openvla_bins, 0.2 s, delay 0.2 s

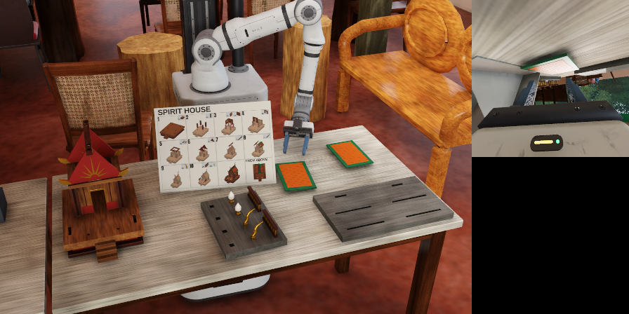R 222 -23 2025, -21 87 -45, 96 9 -28, 61. Base. Camera 1105, -2 -85 -52

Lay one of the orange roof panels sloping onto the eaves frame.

128 128 128 128 129 129 215 128 128 128
